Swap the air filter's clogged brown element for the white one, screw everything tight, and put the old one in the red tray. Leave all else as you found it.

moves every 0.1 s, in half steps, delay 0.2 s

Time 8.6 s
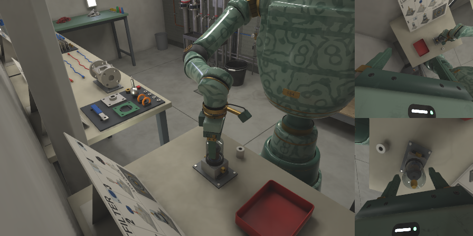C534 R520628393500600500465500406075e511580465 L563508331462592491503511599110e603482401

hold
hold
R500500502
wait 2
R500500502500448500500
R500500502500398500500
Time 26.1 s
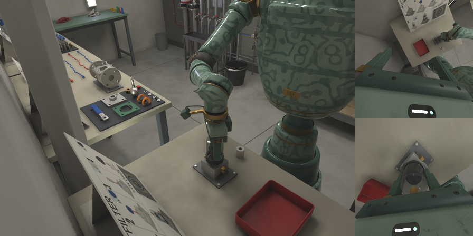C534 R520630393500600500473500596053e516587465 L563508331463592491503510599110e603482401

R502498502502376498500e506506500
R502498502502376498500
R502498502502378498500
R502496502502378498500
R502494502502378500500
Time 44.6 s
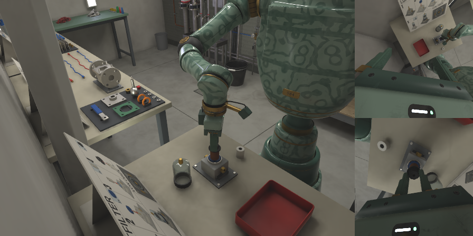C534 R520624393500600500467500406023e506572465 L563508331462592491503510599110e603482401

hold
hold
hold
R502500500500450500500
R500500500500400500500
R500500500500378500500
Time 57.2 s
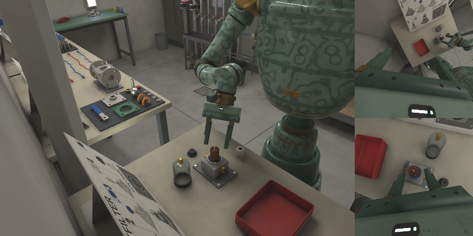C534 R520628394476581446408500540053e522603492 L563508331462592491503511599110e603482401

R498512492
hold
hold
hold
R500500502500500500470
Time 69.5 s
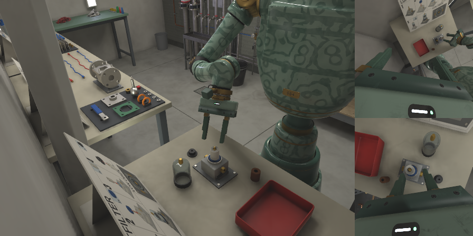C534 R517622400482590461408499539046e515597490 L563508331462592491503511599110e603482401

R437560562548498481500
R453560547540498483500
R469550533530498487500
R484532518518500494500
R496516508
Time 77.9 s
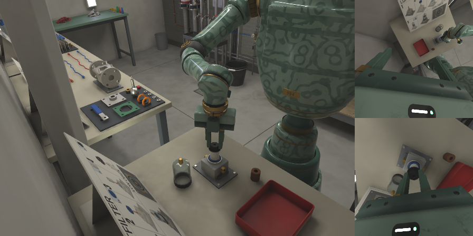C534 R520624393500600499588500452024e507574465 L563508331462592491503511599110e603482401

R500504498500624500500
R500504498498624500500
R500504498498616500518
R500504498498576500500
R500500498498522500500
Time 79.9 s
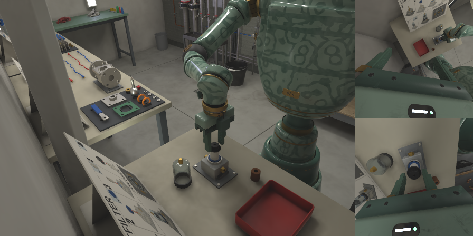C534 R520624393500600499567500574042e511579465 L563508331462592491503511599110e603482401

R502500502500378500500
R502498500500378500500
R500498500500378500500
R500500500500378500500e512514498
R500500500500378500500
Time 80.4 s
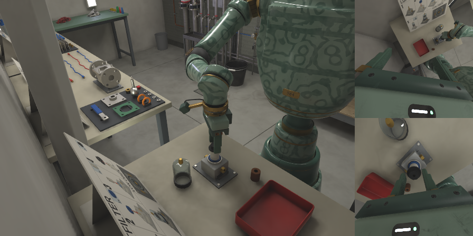C534 R520624393500600499464501593042e513582464 L563508331462592491503511599110e603482401

R500500502500378502500
R502498502500380502500e512512498
R502498500500380500500
R502500500500378500500
R500500500502378500500
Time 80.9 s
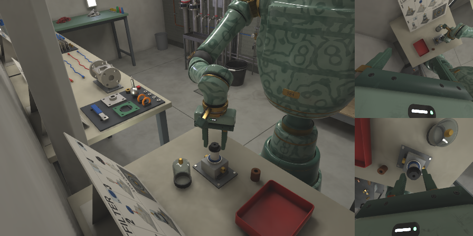C534 R520624393500600499400500510042e516585464 L563508331462592491503511599110e603482401

R500498500500386500473e512510498
R500498500500428500500
R502500502500472500500
hold
hold
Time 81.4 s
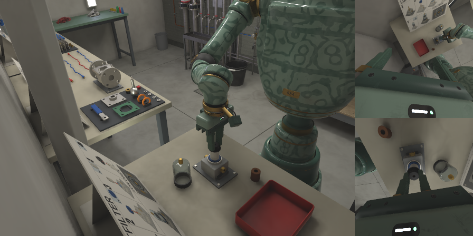C534 R520624393500600499429499430024e518587463 L563508331462592491503511599110e603482401

hold
R500500500500550500500
R498500500500600500500
R498500500500622500500e492492500
R498500500500622500500
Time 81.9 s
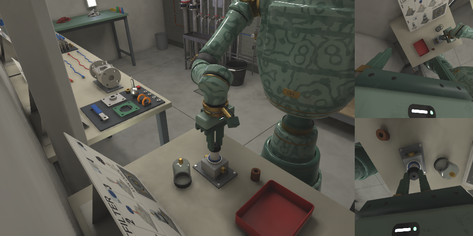C534 R520624393500600499409500458024e517586464 L563508331462592491503511599110e603482401

R498500500500622500500
R498500500500622500500
R498500500500622500500e492494502
R498500500500622500500
R498500502500624502500
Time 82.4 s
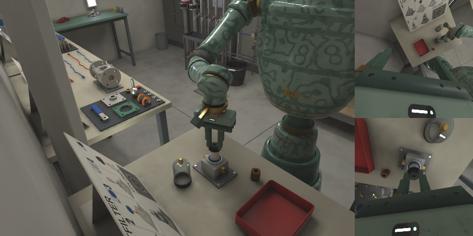C534 R520624393500600499422501563024e514583464 L563508331462592491503511599110e603482401

R500500502500624502500
R500500502500622500500e492492502
R500500502500622500490
R500500502500622500500
R502500502498622500500
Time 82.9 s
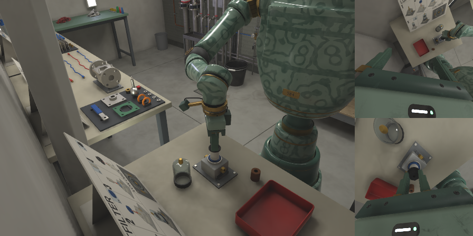C534 R520624393500600499522501597023e511581465 L563508331462592491503511599110e603482401

R502500500498622500500e494492502
R502500500500622500500
R502500500500624500500
R502500500498624500500
R502500500498622500500e494492500
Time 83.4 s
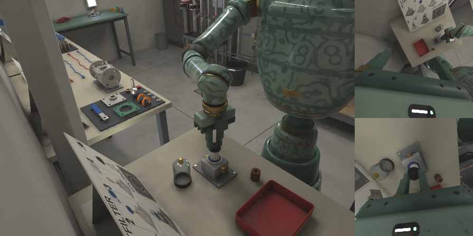C534 R520624393500600500597500523023e509577465 L563508331462592491503511599110e603482401

R502500498500622500500
R500500498500622500500
R500500498498622500500
R500500498498622500500
R500500498498624500500e496492498
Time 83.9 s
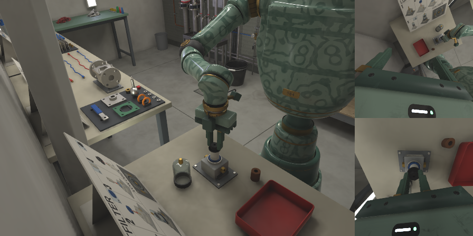C534 R521624393500600500563500423023e507573465 L563508331462592491503511599110e603482401

R500500498498624500500
R498500498498614500519
R498500498498574500500
R500500498500522500500
R502500500500456500500
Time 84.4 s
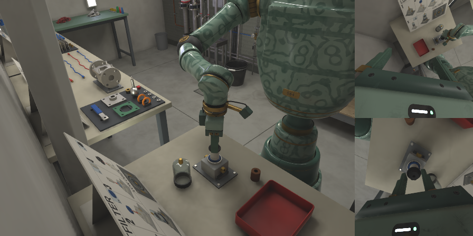C534 R520624393500600499471499404042e506570464 L563508331462592491503511599110e603482401

R502498500500404500500
R500498502500382500500e508518504
R498498502500378500500
R500500502500376500500
R500500500500376502500
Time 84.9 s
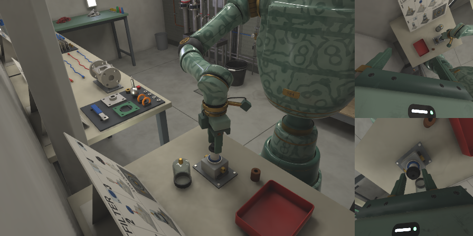C534 R520624393500600499545499411042e507573465 L563508331462592491503511599110e603482401

R500500500500378502500
R500500500500378500500e510518500
R500500502502378500500
R500500502502378500500
R502498500500378500500
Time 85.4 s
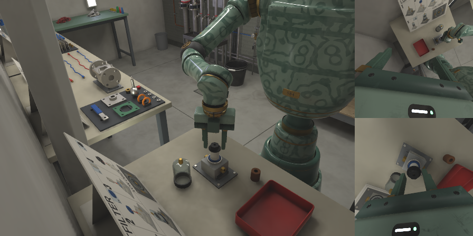C534 R520624393500600499600500502042e509577465 L563508331462592491503510599110e603482401

R502500500500378500500
R500500500500376502500e512516500
R500500500500376502500
R502500502500378500500
R502498502500378500500
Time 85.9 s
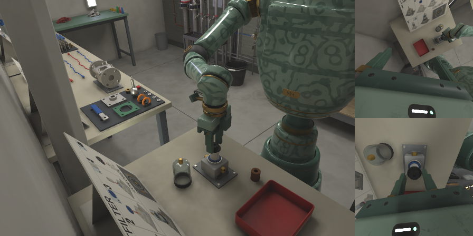C534 R520624393500600499542501591042e511580465 L563508331462592491503511599110e603482401

R500498500500378500500e512514498
R500500500500378500500
R502500500500378500500
R500498502500378502500
R500500502500378502500e510514498
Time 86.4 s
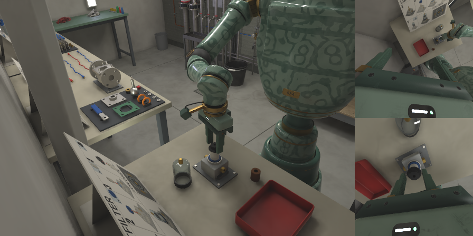C534 R520624393500600499437501578042e514583464 L563508331462592491503511599110e603482401

R502500500500378500500
R502500500500376500500
R500498500500376500500e512510498
R500498502500378500500
R500500502500386500473
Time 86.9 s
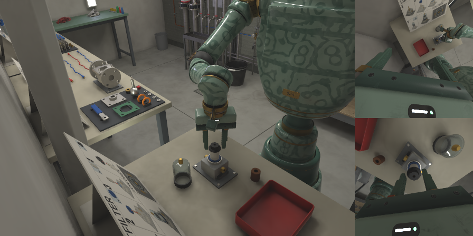C534 R520624393500600499403500477042e516586464 L563508331462592491503510599110e603482401

R500500500500428500500
R500500500500472502500
hold
hold
R500500500500502500500
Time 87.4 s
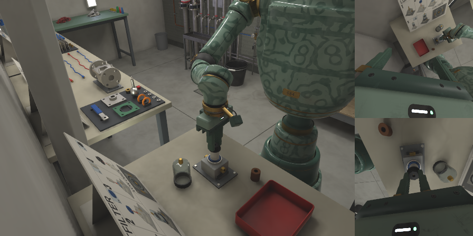C534 R520624393500600499429499429023e517587464 L563508331462592491503510599110e603482401

hold
hold
R500500500500550500500e500500498
R500500500500600500500
R500500498500620500500
R500500498500622500500
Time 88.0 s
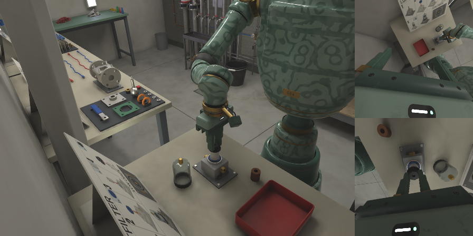C534 R520624393500600499414499449023e517586464 L563508331462592491503511599110e603482401

R500500498500622500500e494492500
R500500498498624500500
R500500500498624500500
R498500500498622500500
R498500498498622500500e494494502
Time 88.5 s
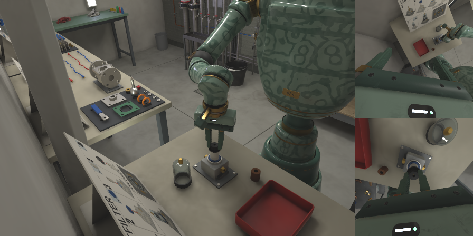C534 R520624393500600500416500555023e514583464 L563508331462592491503511599110e603482401

R498500498498622500500
R498500498498622500500
R498500500498624500500
R498500500498624500500
R498500500498622502500e494492502
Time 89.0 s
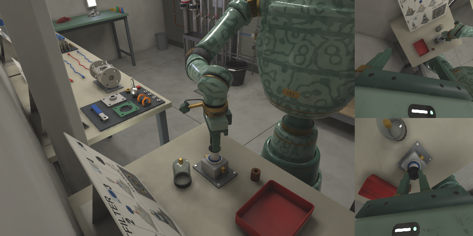C534 R520624393500600500512500599023e512580465 L563508331462592491503511599110e603482401

R498500500498622502500
R498500500498622502500
R498500500498624500500
R498500500498624500500
R498500500500622500500e494492500
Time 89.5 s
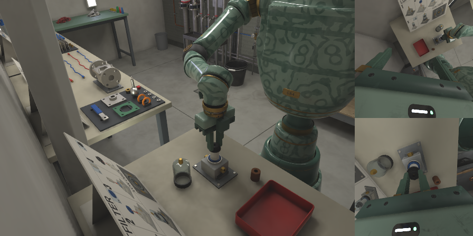C534 R520624393500600500594500533023e509577465 L563508331462592491503511599110e603482401

R498500500500622500500
R500500500500622502500
R500500500500622500500
R500500500498622500500e494490500
R498500500498622500500
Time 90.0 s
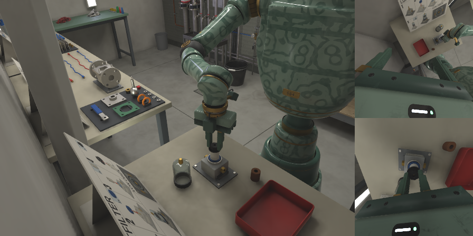C534 R520624393500600500571500430023e507574465 L563508331462592491503511599110e603482401

R498500498498624500500
R498500498500616500519
R500500498500574500500
R500500498498520502500
R502498500498456502500
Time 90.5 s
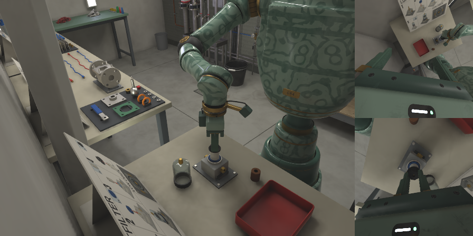C534 R520625393500600500473500404042e506570464 L563508331462592491503511599110e603482401

R502498502500406500500e508518500
R500498502500382500500
R500500502500378500500
R500498500502376500500
R502500500502376500500
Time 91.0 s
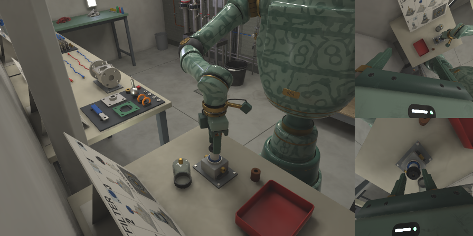C534 R520624393500600499534499406042e507574465 L563508331462592491503510599110e603482401

R500500500500378500500e510516500
R500500502500378500500
R500500502500378502500
R502498500500378502500
R502498500500378500500e510516498
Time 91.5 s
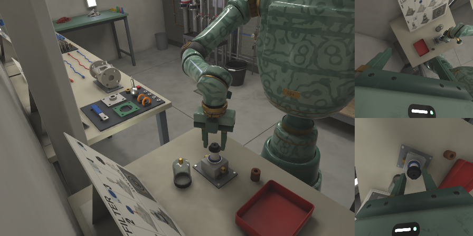C534 R520624393500600499599500490042e509577465 L563508331462592491503511599110e603482401

R502500500500376500500
R500500502500376500500
R500498500500378502500
R500500500500378502500e512514498
R500500500500378500500
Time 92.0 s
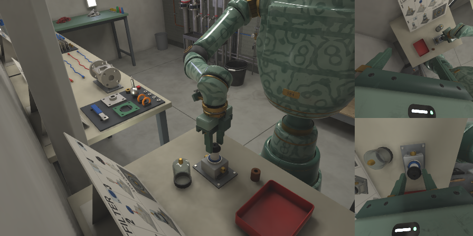C534 R520624393500600499553501585042e511580465 L563508331462592491503510599110e603482401

R502500502502378500500
R502500502500386502473
R500498500500426502500
R500498500500472500500
hold
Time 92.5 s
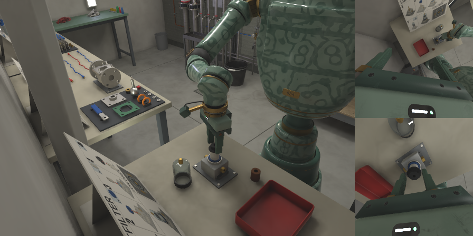C534 R520625393500600499452500588025e513582465 L563508331462592491503510599110e603482401

R500498500
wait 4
R500496500
hold
hold
R500496500500550500500e500500500
R500496500500598500500
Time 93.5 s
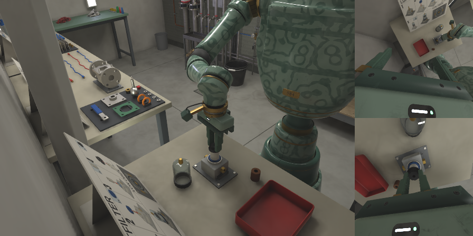C534 R520625393500600499448501585024e513582465 L563508331462592491503510599110e603482401

R500496500500620500500
R500496500500624500500
R500496500500624500500e492488500
R500496500500624500500
R500496500500622500500
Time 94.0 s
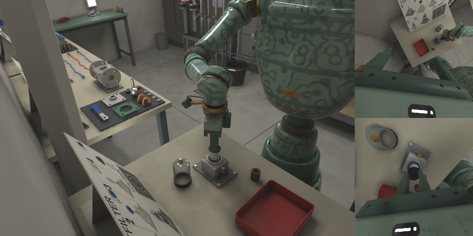C534 R520625393500600499544500590024e511580465 L563508331462592491503511599110e603482401

R500496498500622502500
R500496498500624502500e494488500
R500496498498618500500
R500496500498594500500
R500496500498570500500
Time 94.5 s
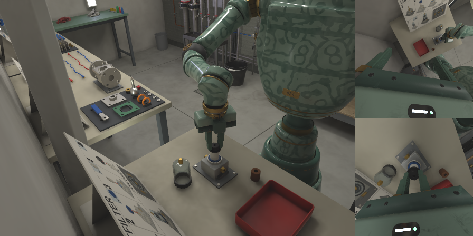C534 R520625393500600500600500501023e509577465 L563508331462592491503511599110e603482401

R500496500500556500500
R500496500500552500500
R500496500500552500500
R500498500500500500500
hold
